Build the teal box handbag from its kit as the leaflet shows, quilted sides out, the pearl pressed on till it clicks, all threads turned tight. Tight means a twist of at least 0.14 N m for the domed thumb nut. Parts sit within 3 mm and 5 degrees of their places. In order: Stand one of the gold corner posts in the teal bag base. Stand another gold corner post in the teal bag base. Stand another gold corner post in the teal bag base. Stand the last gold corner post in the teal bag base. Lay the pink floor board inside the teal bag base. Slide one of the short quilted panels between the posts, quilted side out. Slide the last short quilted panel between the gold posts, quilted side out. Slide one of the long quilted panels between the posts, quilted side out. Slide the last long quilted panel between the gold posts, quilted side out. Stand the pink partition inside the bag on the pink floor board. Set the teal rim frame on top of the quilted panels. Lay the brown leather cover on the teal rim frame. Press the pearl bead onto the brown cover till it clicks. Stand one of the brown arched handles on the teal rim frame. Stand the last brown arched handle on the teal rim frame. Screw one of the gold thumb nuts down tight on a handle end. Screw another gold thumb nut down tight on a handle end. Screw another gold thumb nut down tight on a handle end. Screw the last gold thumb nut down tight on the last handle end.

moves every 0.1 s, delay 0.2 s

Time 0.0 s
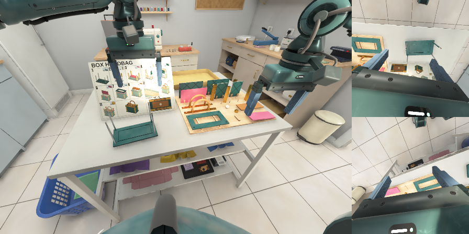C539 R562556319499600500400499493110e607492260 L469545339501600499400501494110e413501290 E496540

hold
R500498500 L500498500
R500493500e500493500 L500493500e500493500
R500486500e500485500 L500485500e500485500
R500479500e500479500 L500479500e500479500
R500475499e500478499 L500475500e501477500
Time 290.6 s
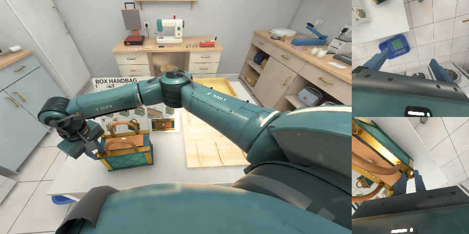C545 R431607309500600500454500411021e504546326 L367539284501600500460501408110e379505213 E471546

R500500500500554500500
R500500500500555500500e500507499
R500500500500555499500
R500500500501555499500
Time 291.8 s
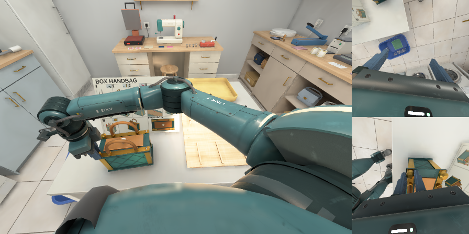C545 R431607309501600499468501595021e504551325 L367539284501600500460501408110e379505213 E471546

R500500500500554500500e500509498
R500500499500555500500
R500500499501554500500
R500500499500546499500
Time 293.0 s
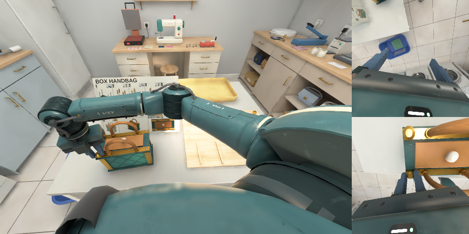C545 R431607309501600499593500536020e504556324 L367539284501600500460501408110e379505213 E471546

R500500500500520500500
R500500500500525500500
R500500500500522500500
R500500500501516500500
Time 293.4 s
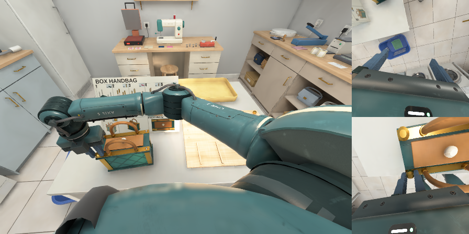C545 R431607309500600499598500520019e504556323 L367539284501600500460501408110e379505213 E471546

R500500500501509500500
hold
hold
R500500500500504500500
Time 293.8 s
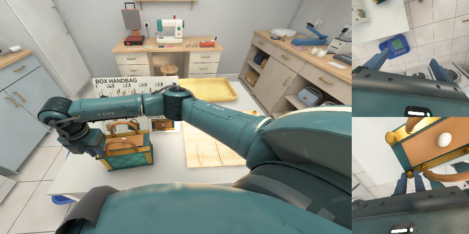C545 R431607309500600499600500495019e504557323 L367539284501600500460501408110e379505213 E471546

R500500500500508500500
R500500500500513500500
R500500500500516500500
R500500500500515500500
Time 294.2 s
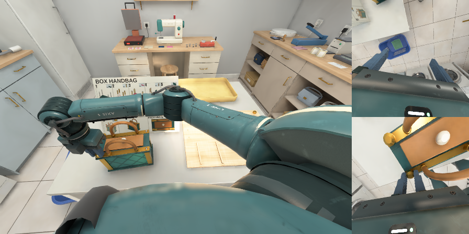C545 R431607309500600499599500490019e504557323 L367539284501600500460501408110e379505213 E471546

R500500500500511500500
hold
R500500500500502500500
hold
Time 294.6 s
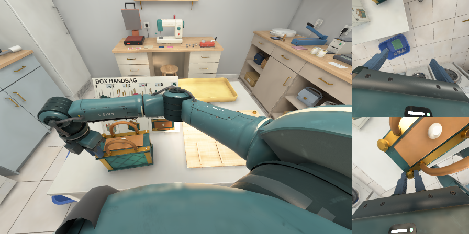C545 R431607309500600499596500471019e504558323 L367539284501600500460501408110e379505213 E471546

hold
R500500500500501500510
R500500500500501500509
hold
hold
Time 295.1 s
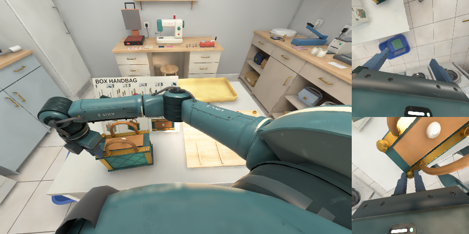C545 R431607309500600499595500469021e504558323 L367539284501600500460501408110e379505213 E471546

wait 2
R500497500
R500492500
R500480500
R501468501500499500500
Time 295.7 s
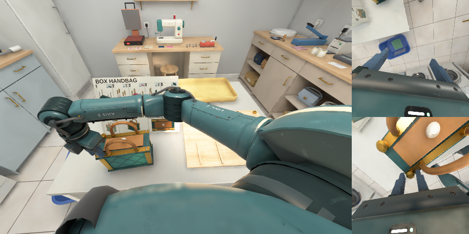C545 R431606309500600499595500469028e504558323 L367539284501600500460501408110e379505213 E471546

R504460503500496500500
R510459507500492499508e507470512
R521466514500483499500e517465519
R532475521499473499500e532473524
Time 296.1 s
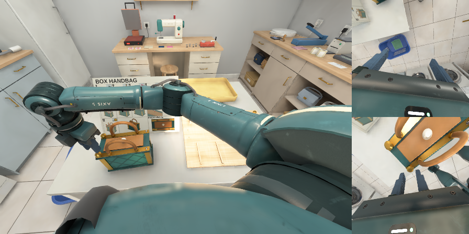C545 R431594309500600499596500471028e504552325 L367539284501600500460501408110e379505213 E471546

R543487528499464499500
R549495532499459499500e551488525
R552499534499456500500e555489522
R553499534499456500500e557496517
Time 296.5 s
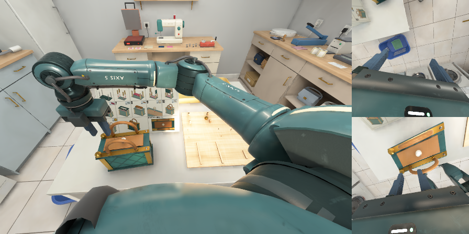C545 R444583318501600499600499507036e516541334 L367538284501600501460501408110e379505213 E471546

R553500534500455499500
R552501534500455499500
R552501534500455499500
R553500534499455499500
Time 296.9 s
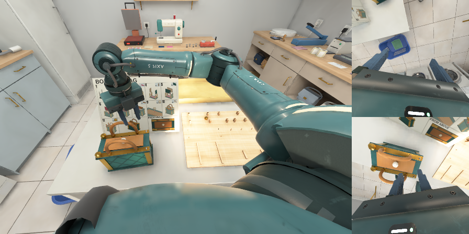C545 R466583332501600500575500566036e540539341 L367539284501600500460501408110e379505213 E471546

R553500534499455499500
R552500534499455500500
R552502534500455500500
R552506534500455499500
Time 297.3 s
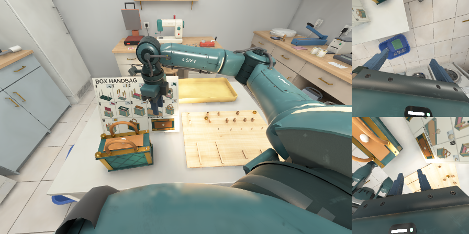C545 R489583346501600500520500598036e562539341 L367539284501600500460501408110e379505213 E471546

R552516534500455499500
R552527534499455500500
R552537535500455500500
R552543534500455500500
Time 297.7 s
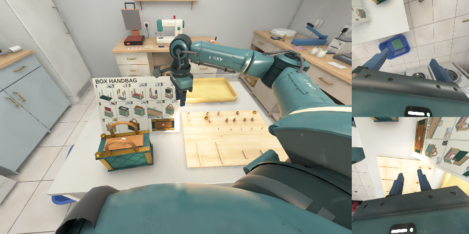C545 R511586361501600500456500590036e581540336 L367539284501600501460501408110e379505213 E471546

R552545533500455500500
R551546533500456500500
R545546529500461499500
R536545524500468499500
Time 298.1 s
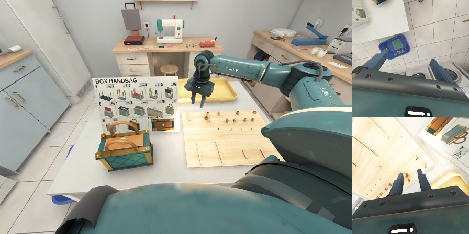C545 R533603375500600500411500545036e592544329 L367539284501600501460501408110e379505213 E471546

R523540516500478500500
R513534509500488500500
R504522503501495500500
R500512501
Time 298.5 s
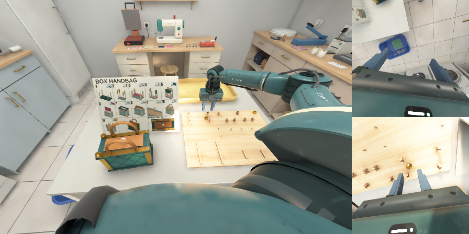C545 R549622385500600500400500500036e593549328 L367539284501600501460501408110e379505213 E471546

hold
R500501500500500500500
hold
hold
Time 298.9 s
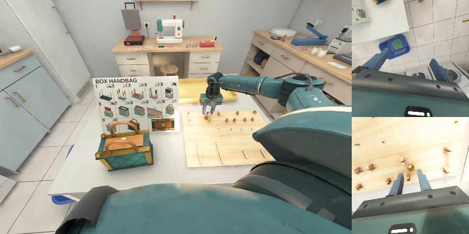C545 R550629386500600500400500496036e592551328 L367539284501600501460501408110e379505213 E471546

hold
R499502499
R499504499
R499510498500501499500
R499515498501501499500
R499517498
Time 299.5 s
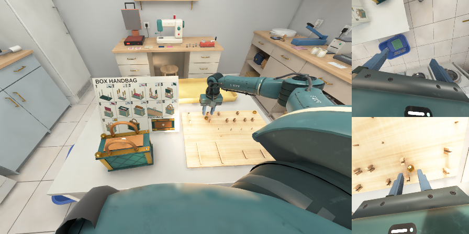C545 R550629386500600500400500496036e592551328 L367539284501600500460501408110e379505213 E471546

R499516499
R500512500
R500507500
hold
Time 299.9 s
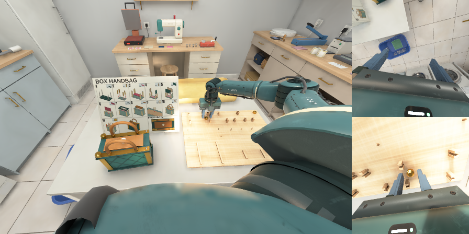C545 R549636385501600501400501496036e591554328 L367539284501600500460501408110e379505213 E471546

hold
R500500500500500500464
hold
hold
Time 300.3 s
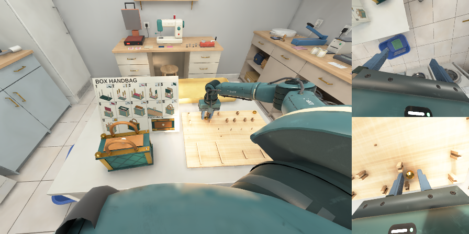C545 R549638385501600501400501496036e590555329 L367539284501600500460501408110e379505213 E471546

hold
hold
hold
hold
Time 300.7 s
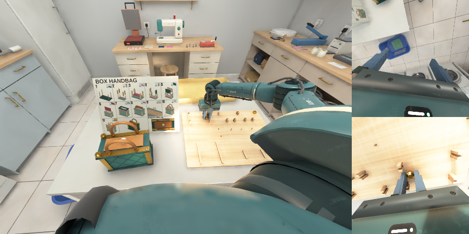C545 R549638385501600501400501496021e590555329 L367539284501600500460501408110e379505213 E471546

hold
R500497500
R500492500
R500482500
R499472499
R494463497500498500500
R487457492499496500500
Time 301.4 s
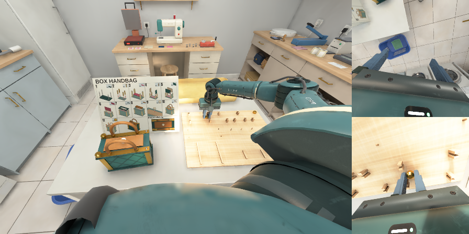C545 R549634385501600501400501496021e591553328 L367539284501600500460501408110e379505213 E471546

R476455485499492500500
R465456479499488500500
R455461473500485500500
R449468470499483500500e484493511
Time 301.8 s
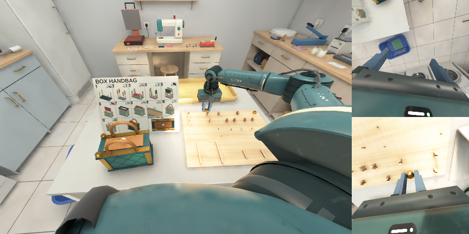C545 R544617382501600501400501490021e594548328 L367539284501600500460501408110e379505213 E471546

R447480468499482500500e478494514
R448490468499483500500e474500514
R448497468499483500500e470504514
R447499468499482500500
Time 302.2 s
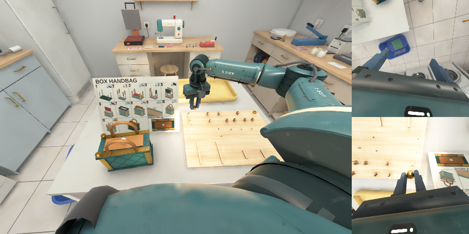C545 R523603370501600501406501467021e588545332 L367539284501600500460501408110e379505213 E471546

R447500468500482500500
R448500468500483501500
R448501468500483501500
R449500469499483501500
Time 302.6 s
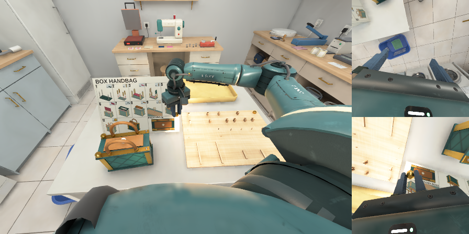C545 R501602356501600501417501444021e574547338 L367539284501600500460501408110e379505213 E471546

R453500472499484500500
R459500475500486500500
R471500482500490501500
R483500490500494501500
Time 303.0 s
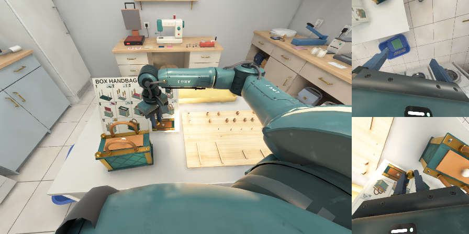C545 R480602343501600500434500425021e555548341 L367539284501600500460501408110e379505213 E471546

R492502496
R498503498
hold
R500501500
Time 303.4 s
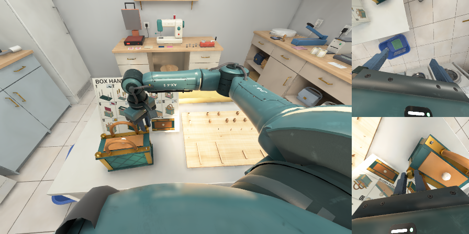C545 R471603338500600500442500419021e546549341 L367539284501600500460501408110e379505213 E471546

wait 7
R500501500
R500503499
R500504499
R499504499
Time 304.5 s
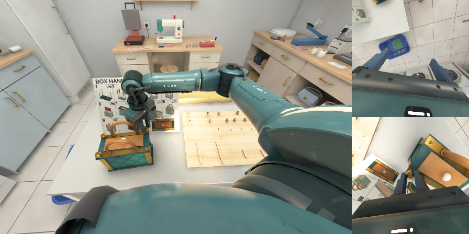C545 R471603338500600500442500419021e546549341 L367539284501600500460501408110e379505213 E471546

R500505500499500500500
R500505500
R500503500
R500502500
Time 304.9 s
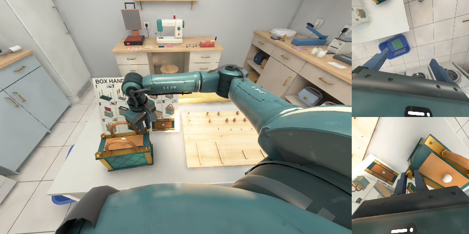C545 R471605337500600500442500419021e546550341 L367539284501600500460501408110e379505213 E471546

hold
hold
R500501500500512500500
R500501500500526500500
R500501500500541500500
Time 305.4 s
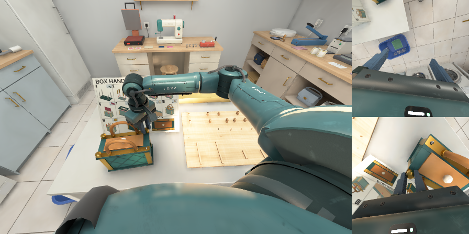C545 R471606338500600499442500419021e546551341 L367539284501600501460501408110e379505213 E471546

R500502500500552500500
R500502500500558500500
R500502500500559499500
R500502500500559499500
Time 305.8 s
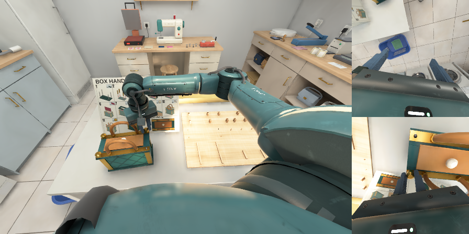C545 R471606337500600499408500461021e546552340 L367539284501600501460501408110e379505213 E471546

R501502500501560500500
R501502500501560499500
R501502500500560499500
R501502500500559500500
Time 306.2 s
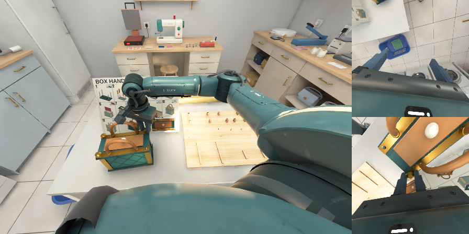C545 R471606337500600500410500544021e546555340 L367539284501600500460501408110e379505213 E471546

R501502500500559500500
R501502500500559500500
R501502499500560500500
R501502499500560500500
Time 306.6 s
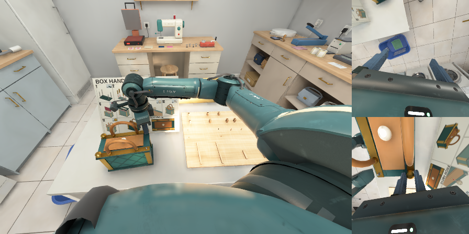C545 R471606338500600500475500597021e546557339 L367539284501600500460501408110e379505213 E471546

R501502499500559499500
R501502499500559499500
R501502499500560500500
R501502499500560500500
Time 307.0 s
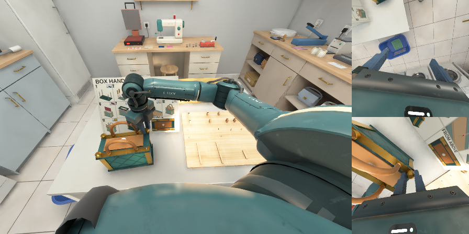C545 R471606338500600500557501582021e545561338 L367539284501600500460501408110e379505213 E471546

R501502498499559500500
R500502498499559500500e499504499
R500502498499559500500e500498501
R500502498499559500500
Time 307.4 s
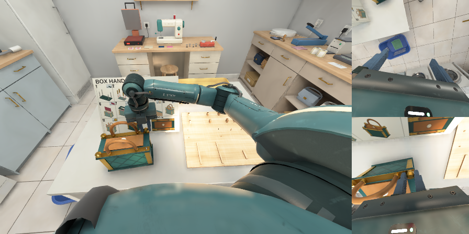C545 R471606338499600500600501509021e545564336 L367539284501600500460501408110e379505213 E471546

R500502499500557500500
R500502499500548500500
R499502499499535500500
R499502499499519500500
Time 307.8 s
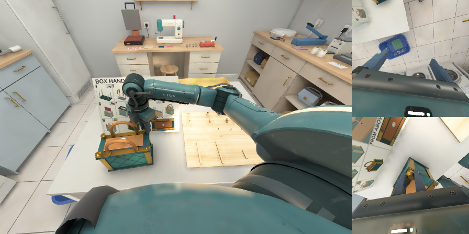C545 R471606338499600500573500432021e545565336 L367538284501600501460501408110e379505213 E471546

R499502499500507500500
hold
hold
R500500500
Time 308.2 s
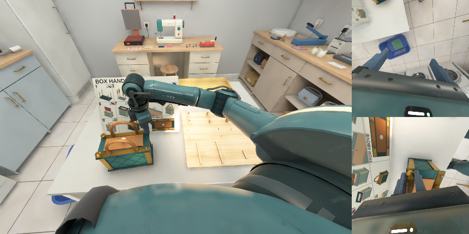C545 R471606338500600500547500412021e544567335 L367538284501600500460501408110e379505213 E471546

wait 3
R500500500500500500510
R500500500500500500506
R500500500500499500500
R499501500500490500500
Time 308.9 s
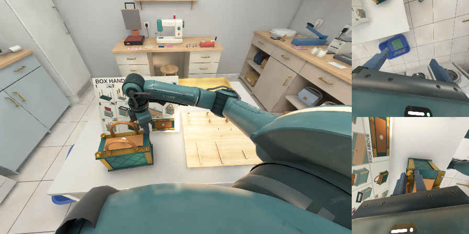C545 R471606338500600500547500412027e545567335 L367538284501600500460501408110e379505213 E471546

R499502499500478500500
R500502499499462500500
R500501500499448500500
R500500501500442500500
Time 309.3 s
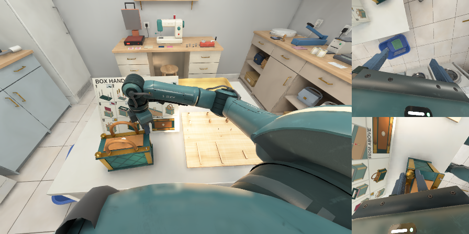C545 R471606338500600500560500420027e545566336 L367538284501600500460501408110e379505213 E471546

R500500500500440500500
R500499500500440501500
R500500500500440501500
R501500500500440500500
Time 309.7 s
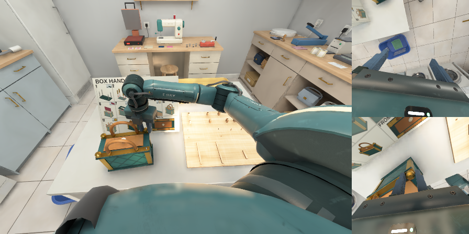C545 R471607337500600499599500487027e545562337 L367538284501600500460501408110e379505213 E471546

R500500499500440500500
R500499500500440500500
R500500500499439500500
R500500501499440500500
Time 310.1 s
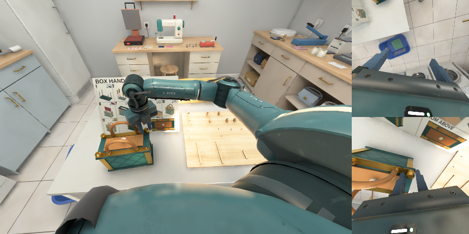C545 R471607337500600499574500568027e546559339 L367538284501600500460501408110e379505213 E471546

R501500500500440500500
R500500500500440500500
R500500500500440500500
R500500500499440500500
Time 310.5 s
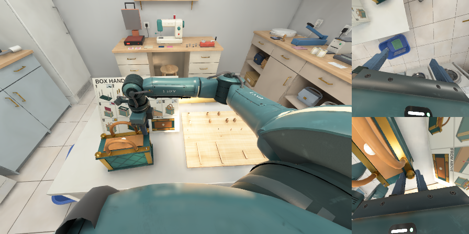C545 R471607337500600499494501600027e546555339 L367539284501600500460501408110e379505213 E471546

R500499500499440500500
R500499500500440501500
R500500500500440501500
R500500500500440500500
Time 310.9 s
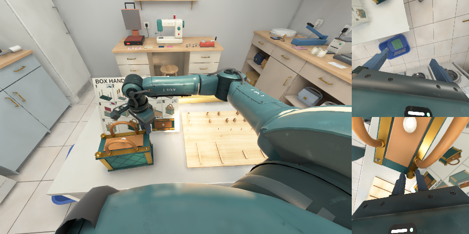C545 R471606337501600499420501559027e546552340 L367538284501600500460501408110e379505213 E471546

R500500501500440500500
R500500500499439500500
R500500500499440500500
R500500500500450500500
